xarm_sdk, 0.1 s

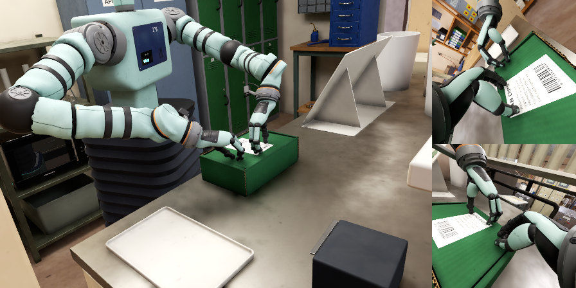R 415 -255 88, 26 48 -84, 96 -6 27, 5, tips 13 31 104, 17 49 105, 4 49 105. L 466 -180 88, 8 1 -100, 14 99 2, 49, tips 13 -8 105, 17 -70 105, 4 -70 105. Base. Camera 666 -988 456, -35 85 -39, 94 34 -9
right.set_servo_cartesian([414.5, -255.4, 88.4, 162.4, -28.8, 94.9])
right.set_gripper_position(52)
right.move_thumb(13.0, 31.2, 104.2)
right.move_index(17.5, 48.6, 105.0)
right.move_middle(3.8, 48.8, 105.1)
left.set_servo_cartesian([465.6, -180.0, 88.1, 179.0, 4.7, 172.1])
left.set_gripper_position(519)
left.move_thumb(12.7, -8.1, 104.6)
left.move_index(17.4, -69.7, 105.1)
left.move_middle(3.6, -70.2, 105.0)
base.move(0.0, 0.0, 0.0)

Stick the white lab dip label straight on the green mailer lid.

right.set_servo_cartesian([414.5, -255.0, 84.0, 162.8, -28.9, 94.7])
right.set_gripper_position(76)
right.move_thumb(12.1, 28.2, 105.2)
right.move_index(18.0, 48.1, 104.9)
right.move_middle(2.7, 47.8, 106.1)
left.set_servo_cartesian([477.2, -184.4, 82.9, 177.4, 7.3, 173.7])
left.set_gripper_position(527)
left.move_thumb(12.7, -8.8, 104.6)
left.move_index(16.0, -71.4, 105.3)
left.move_middle(3.6, -71.2, 105.0)
